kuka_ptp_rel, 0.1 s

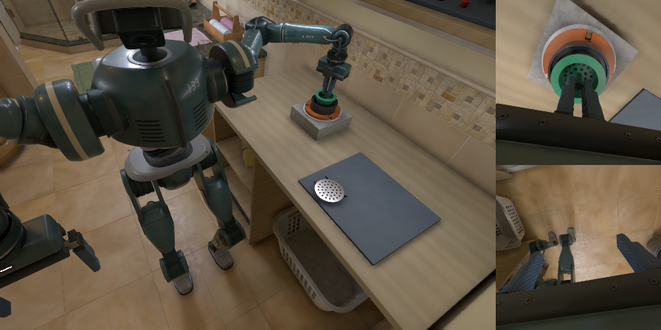R joints -20 129 33 108 -53 85 -146, 394 -307 1153, 0 0 -100, 0 -100 0, 110. L joints 91 140 -83 106 -88 97 -109, 64 625 1017, 0 0 -100, 97 25 0, 12. Torso joints 414. Base. Camera 665 -142 1569, -57 38 -73, 54 84 2

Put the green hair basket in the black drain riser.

R: PTP_REL {A1 0.43, A2 0.39, A3 0.42, A4 -0.87, A5 0.71, A6 1.00, A7 -0.37}
L: PTP_REL {A1 -0.42, A2 0.00, A3 -0.09, A4 0.29, A5 -0.34, A6 -0.42, A7 0.20}
L: GRIP(9.0)
SET_torso({t1 -7.7})
